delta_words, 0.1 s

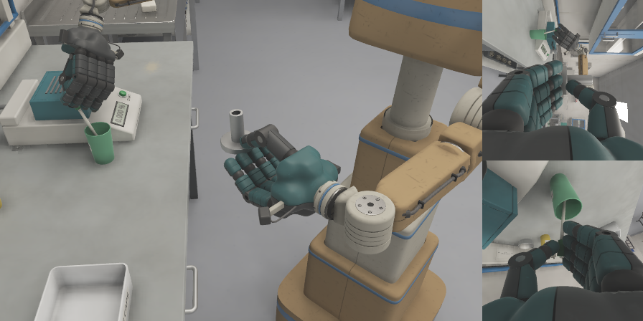R -415 597 996, -16 76 -62, 82 -25 -52, 5, tips 0 -21 179, 43 11 183, 14 11 183, -14 11 183, -43 11 183. L 20 522 673, -65 8 75, -7 -100 5, 5, tips 0 20 179, 43 -11 183, 14 -11 183, -14 -11 183, -43 -11 183. Camera 783, 0 63 78, 100 0 0

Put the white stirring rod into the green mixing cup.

R right 1 down 19 tipaway 0 close 5t500522491i500490496m500489495r500488495l500490496 L up 1 tipaway 0 close 5t500478491i500510496m500512495r500512495l500510496
